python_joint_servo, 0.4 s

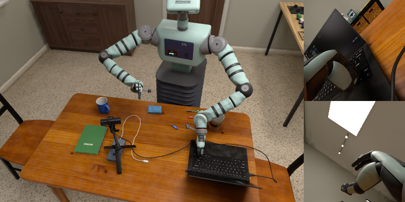R joints 60 58 -85 117 74 89 -76, 500 -99 332, 90 44 1, -1 1 100, 48, tips 12 9 104, 18 69 105, 3 70 106. L joints 50 52 -74 92 24 -73 122, 558 276 24, 25 8 -97, -91 -32 -26, 0, tips 18 -37 68, 14 -40 105, 6 -37 63. Torso joints 265. Base. Camera 1311 330 1151, -66 -29 -69, -37 93 -4
right.servo_j([1.039, 1.009, -1.480, 2.043, 1.288, 1.560, -1.319])
right.gripper.move(0.048)
right.move_thumb(0.012, 0.009, 0.104)
right.move_index(0.018, 0.069, 0.105)
right.move_middle(0.003, 0.070, 0.106)
left.servo_j([0.868, 0.913, -1.298, 1.602, 0.426, -1.272, 2.131])
left.gripper.move(0.000)
left.move_thumb(0.018, -0.037, 0.068)
left.move_index(0.014, -0.040, 0.105)
left.move_middle(0.006, -0.037, 0.063)
torso.move(0.265)
base.move(0.000, 0.000, 0.000)

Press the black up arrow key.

right.servo_j([1.039, 1.009, -1.480, 2.044, 1.289, 1.560, -1.319])
right.gripper.move(0.049)
right.move_thumb(0.013, 0.009, 0.104)
right.move_index(0.018, 0.070, 0.105)
left.servo_j([0.887, 0.922, -1.317, 1.614, 0.441, -1.279, 2.142])
left.move_thumb(0.018, -0.037, 0.069)
left.move_index(0.014, -0.041, 0.105)
left.move_middle(0.006, -0.037, 0.062)
